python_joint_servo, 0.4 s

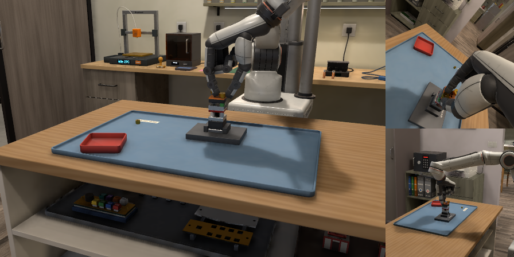R joints -19 28 77 -75 105 76, 675 45 135, 1 -10 -99, 12 -99 10, 3, tips 21 47 176, 23 82 178, 10 62 92, -14 58 81, -31 58 74. Torso joints 372. Base. Camera 1500 342 312, -87 -40 -30, -42 91 1
arm.servo_j([-0.332, 0.496, 1.346, -1.304, 1.833, 1.327])
arm.gripper.move(0.003)
arm.move_thumb(0.021, 0.047, 0.176)
arm.move_index(0.023, 0.082, 0.178)
arm.move_middle(0.010, 0.062, 0.092)
arm.move_ring(-0.014, 0.058, 0.081)
arm.move_little(-0.031, 0.058, 0.074)
torso.move(0.372)
base.move(0.000, 0.000, 0.000)

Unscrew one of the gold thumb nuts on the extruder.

arm.servo_j([-0.330, 0.396, 1.495, -1.248, 1.598, 1.314])
arm.gripper.move(0.000)
arm.move_thumb(0.023, 0.066, 0.171)
arm.move_index(0.025, 0.066, 0.172)
arm.move_middle(0.010, 0.064, 0.089)
arm.move_ring(-0.015, 0.060, 0.080)
arm.move_little(-0.031, 0.060, 0.072)
